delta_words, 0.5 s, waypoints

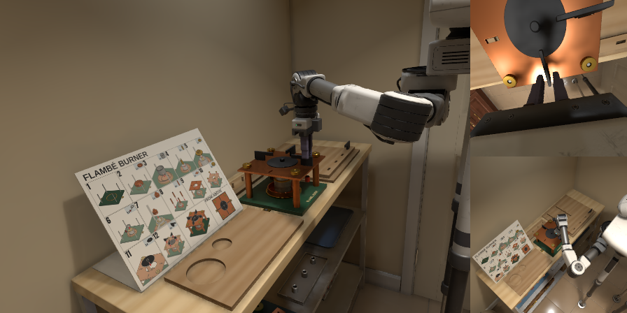R 197 322 948, 0 100 0, 56 0 83, 18. Base. Camera 482, -3 31 95, 100 10 0

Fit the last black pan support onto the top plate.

R right 45 up 38 away 70 ccw 15 open 6 B499500500
